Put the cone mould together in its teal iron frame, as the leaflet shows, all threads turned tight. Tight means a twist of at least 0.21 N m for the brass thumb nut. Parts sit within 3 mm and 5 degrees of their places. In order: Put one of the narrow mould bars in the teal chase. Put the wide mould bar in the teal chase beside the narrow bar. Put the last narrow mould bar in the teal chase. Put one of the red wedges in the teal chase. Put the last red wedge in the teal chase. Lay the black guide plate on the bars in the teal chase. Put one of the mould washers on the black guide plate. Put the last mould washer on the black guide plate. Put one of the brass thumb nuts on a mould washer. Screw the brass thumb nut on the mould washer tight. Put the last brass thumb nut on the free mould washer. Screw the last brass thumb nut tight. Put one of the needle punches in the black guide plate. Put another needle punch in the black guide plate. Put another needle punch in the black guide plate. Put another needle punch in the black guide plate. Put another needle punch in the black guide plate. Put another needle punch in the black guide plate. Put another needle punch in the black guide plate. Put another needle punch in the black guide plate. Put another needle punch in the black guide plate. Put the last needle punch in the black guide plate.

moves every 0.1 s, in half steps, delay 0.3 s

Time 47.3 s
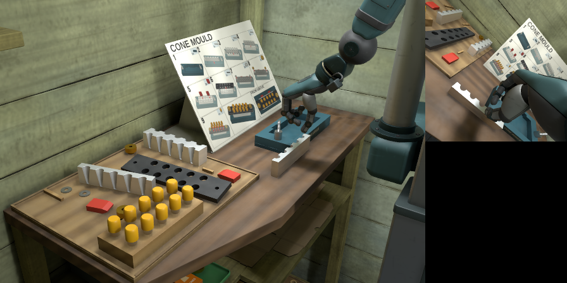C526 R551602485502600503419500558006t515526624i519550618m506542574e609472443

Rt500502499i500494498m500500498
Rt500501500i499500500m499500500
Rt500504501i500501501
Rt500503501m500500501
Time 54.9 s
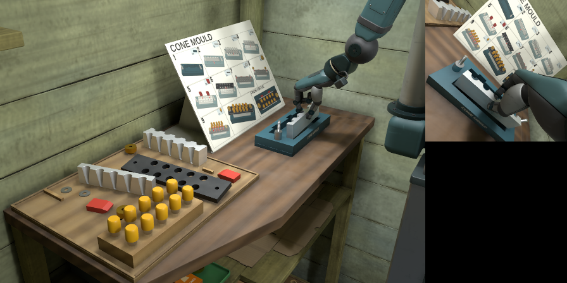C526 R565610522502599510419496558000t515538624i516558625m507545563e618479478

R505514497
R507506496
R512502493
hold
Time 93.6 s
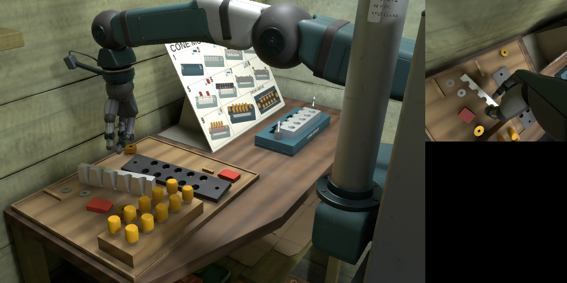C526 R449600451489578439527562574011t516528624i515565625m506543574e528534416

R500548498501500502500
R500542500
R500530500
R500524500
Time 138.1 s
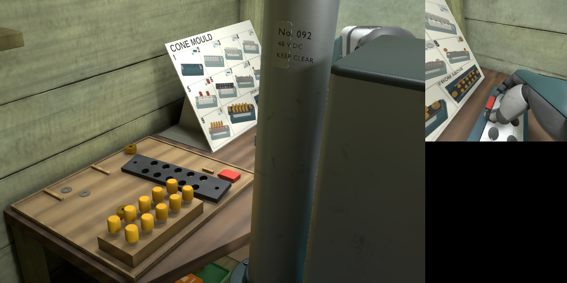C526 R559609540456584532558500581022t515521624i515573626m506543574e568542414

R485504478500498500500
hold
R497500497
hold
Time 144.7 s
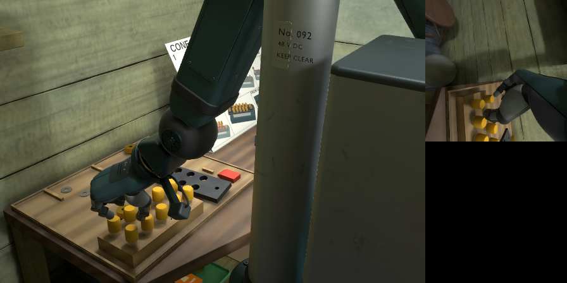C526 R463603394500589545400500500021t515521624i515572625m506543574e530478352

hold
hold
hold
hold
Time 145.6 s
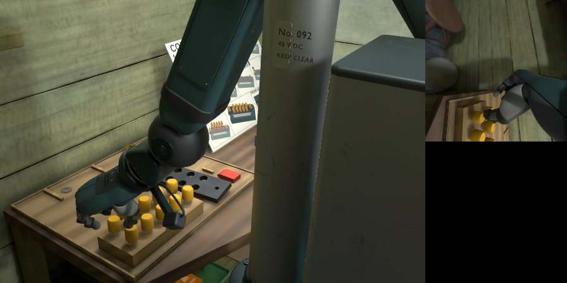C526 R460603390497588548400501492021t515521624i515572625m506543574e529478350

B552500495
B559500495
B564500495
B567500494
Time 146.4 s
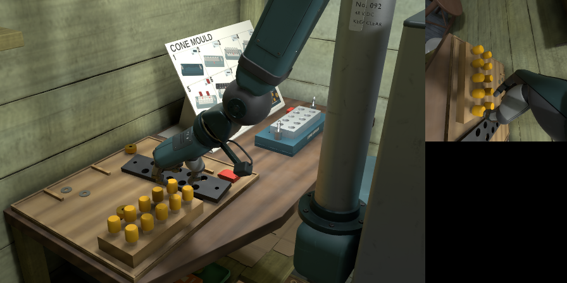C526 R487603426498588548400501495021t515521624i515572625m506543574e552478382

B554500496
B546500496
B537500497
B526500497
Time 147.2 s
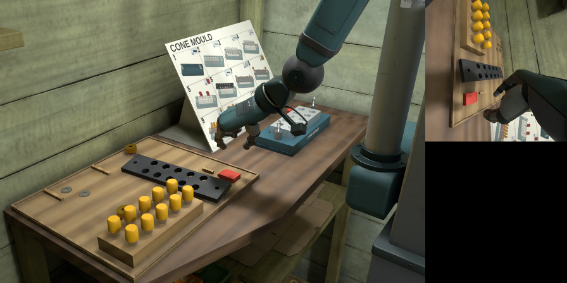C526 R514603461499588547400500497021t515521624i515572625m506543574e580478418

R503500503 B540502549
R502500500 B550502559
B555503565
B556503569
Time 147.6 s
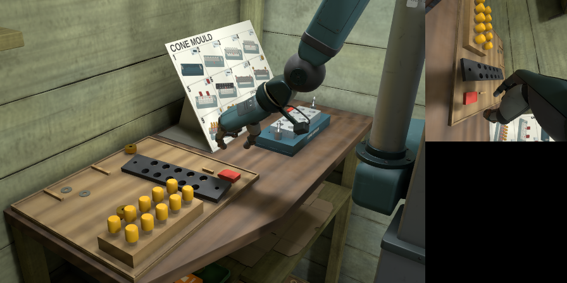C526 R513603461496588548400501490021t515521624i515572625m506543574e582478422

B553503564
R498500500500500498500 B546502553
B534501539
B519501522
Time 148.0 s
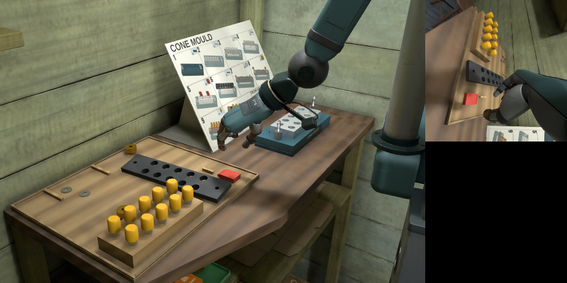C526 R513603461487588546404500472021t515521624i515572625m506543574e588478434

R500500498
hold
R502498500
R501498502
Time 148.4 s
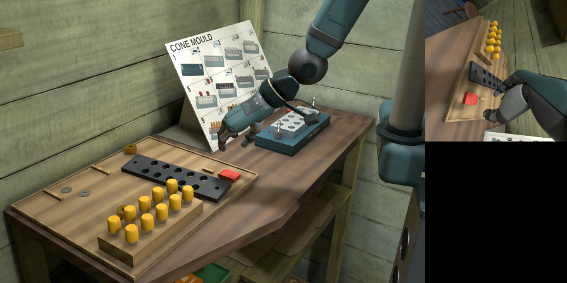C526 R513603461483588544407501462021t515521624i515572625m506543574e590478444

hold
hold
R495516497500498502500t500496500i500504500
R489536495501498502500
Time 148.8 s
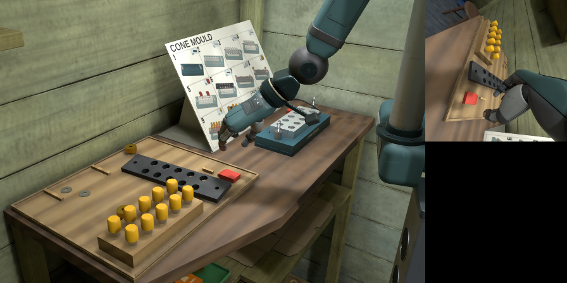C526 R513603461483588544407501462021t515521624i515572625m506543574e590478444

R491550496501498502500
R495554497
R500552498
R500548498
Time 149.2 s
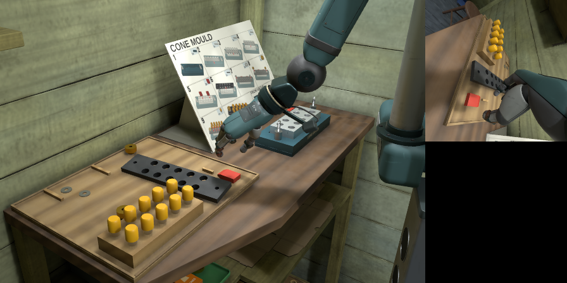C526 R511608461482588545408500462026t515518624i515576625m506543574e587481444

R500538498
R500528498
hold
R500504500
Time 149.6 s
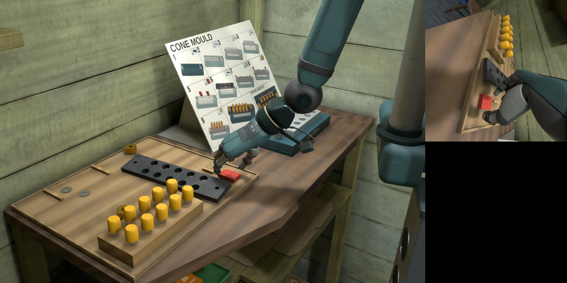C526 R511619460481588545408500461027t515518624i515576625m506543574e578488446

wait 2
Rt500506500i500495500
hold
Rt500506500i500495500
Rt500499500i500495500
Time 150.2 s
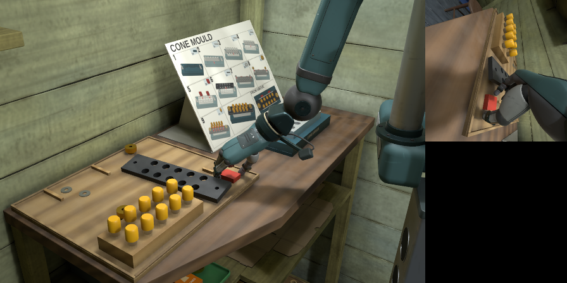C526 R511621460481587545408500461027t515518624i515576625m506543574e575490446

Rt500501500i500498500
Rt500505499i500496499m500500498
Rt500505499m500500497
Rt500505499i500496499m500500497
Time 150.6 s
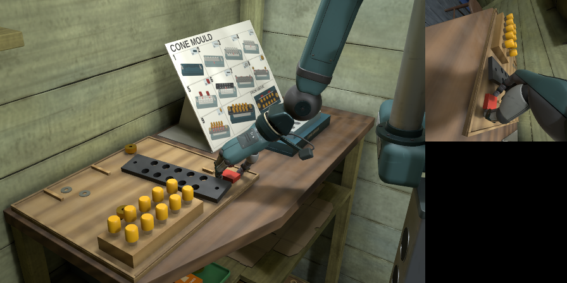C526 R511621460481587545408500461021t515522625i515572626m506543574e575490446

Rm500500497
Rm500500497
R500500500498502500500
R500498502490510498500
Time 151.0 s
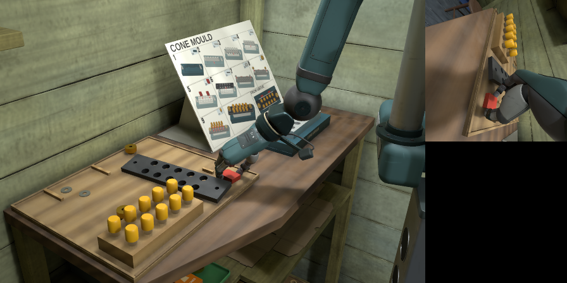C526 R511621460481587545408500461018t515523624i515570625m506544571e575490446

R499498504482518496500
R497498503479522493500
R497498503479524493500
R497498503479524495500
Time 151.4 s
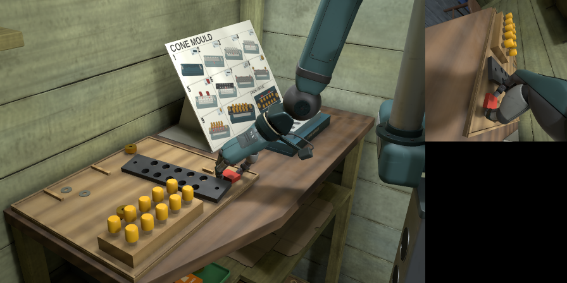C526 R511621460483589543407500464018t515524624i515569625m507544569e575490446

R499498504478526497500
R499498504478526497500
R499498504480526497500
R499498504480526499500
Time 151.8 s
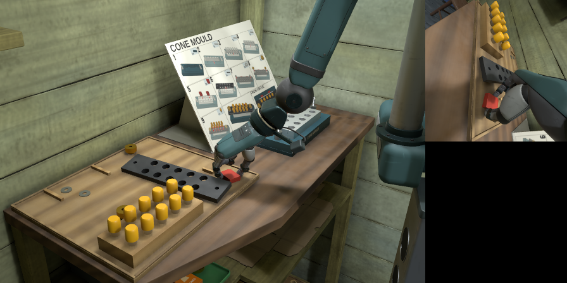C526 R511621460493595531402500480017t514524624i515569625m507544569e576489447

R499498504481528502500
R501498504481526502500
R501500504484522500500t501503500
R501500502490514500500
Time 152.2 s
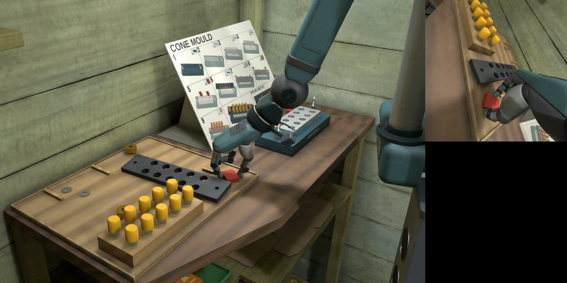C526 R511621460500599516400500500017t514524624i515569625m507544569e577489448

Ri500497500
Rm500500499
Ri501496500
hold
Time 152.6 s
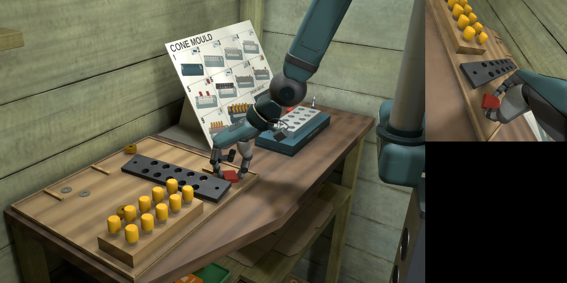C526 R511621461501600505401500515017t515524624i515569625m507543569e577489449

R500500500t500501500i500499500
Rt500499500i500502500m500500501
Rt500497500i499504500
Rt500496500i500504500
hold
Ri500502500m500500503
Rm500500504
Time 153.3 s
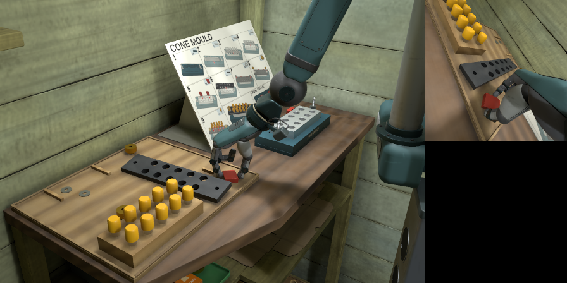C526 R511621461501600505401500516020t515523624i515571626m507543568e577489449

Rt501499500m500500504
Rm500500503
R500500500502498500500
R501498496506490501500
R502498492512482501500
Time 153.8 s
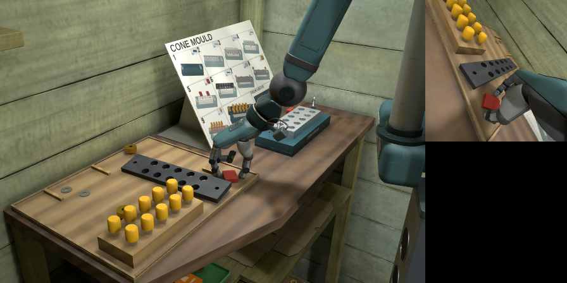C526 R511621461501600505401500516023t515520624i515574626m507543572e577489449

R502498490515480499500
R502500490515480499500
R500500492512482501500
R500502492510484500500
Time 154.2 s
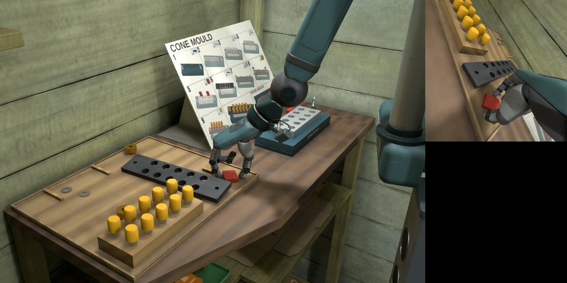C526 R511621460500600510400499509024t515520624i515574626m507543574e577489448

R502502492510484500500
R503502495510486500500
R501502494510486500500
R501504494508486500500
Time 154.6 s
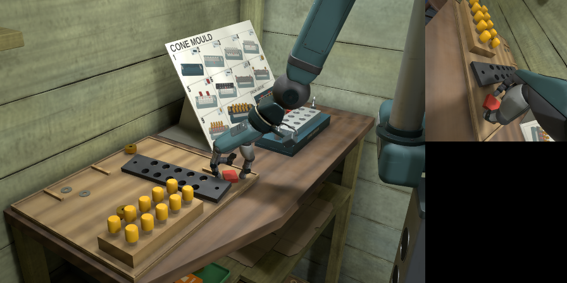C526 R511621459498598519400499495024t515520624i515574626m507543574e577489447

R501502494506492499500
hold
hold
R500502500500500500500t500505500i500494500
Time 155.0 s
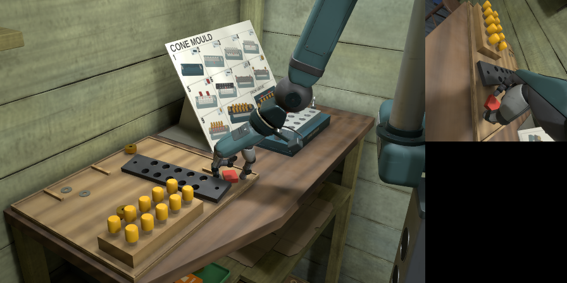C526 R511621458496597526401500485024t515519624i515574626m507543574e577489446

hold
Ri500494500
Rt500505500i500493500
Ri501492499
Rt500499500i501491499
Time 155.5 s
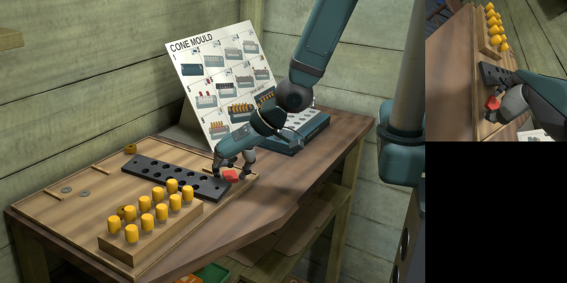C526 R511621458495596527401500483021t515522624i515572626m507543574e577489446

Ri501491499
Rt501504499i501495499
Rt501510498i501492498m500500498
Rt501515497i502487496m500500497
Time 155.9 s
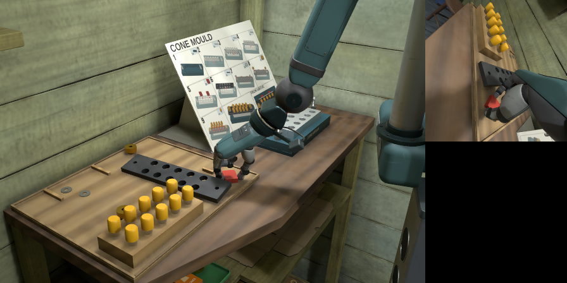C526 R511621457495596527401500483016t515525624i515567626m507543574e577489446

Rt501514497i502486496m500500497
Ri503485496m500500497
Rm500500497
Ri502485496m500500497
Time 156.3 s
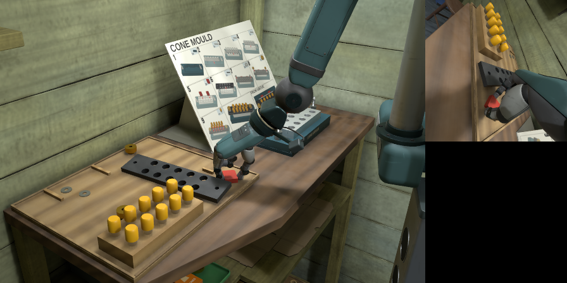C526 R511621457495596527401499483014t515526624i515566626m507543572e577489446

Rm500500497
R502500500
R502484500m500500497
R502466500t501511498i502488497m500500497
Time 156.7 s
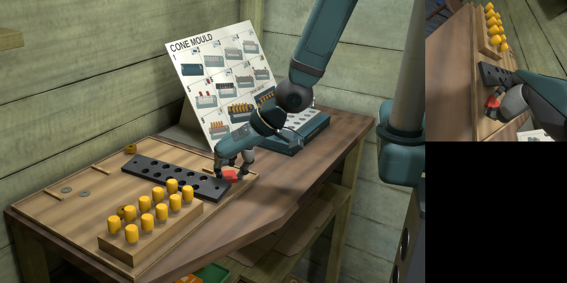C526 R511621458495596527401499484014t515526624i515566626m507544568e577489446

R500452500t500507499i501492498
R500446500t500506499i501493499m500501499
R500434502t501508498i501492498
R500424500t501510498i502491498m500501499
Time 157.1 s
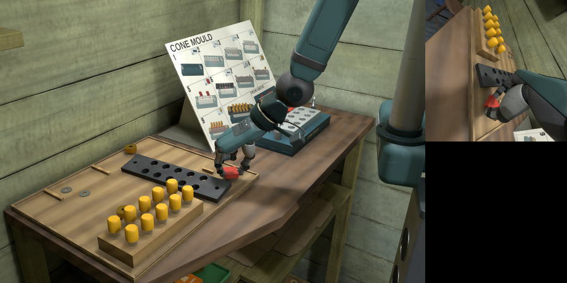C526 R511617457495596526401500484014t515526624i515566626m507544564e579487445

R502430500t501511498i502489497
R502448500t501512497i502488496
R500474502t501513497i502487496
R498490501t501514496i502487496
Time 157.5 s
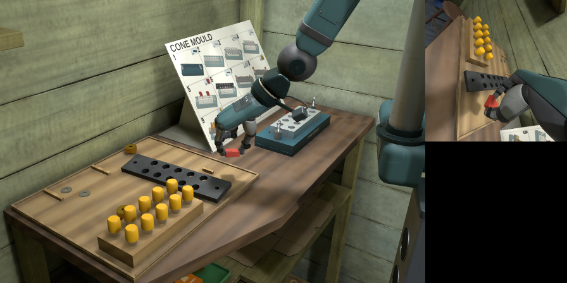C526 R511603457495596526401499484015t515525624i515566626m507545563e589479444

hold
hold
B499500499
B493500491
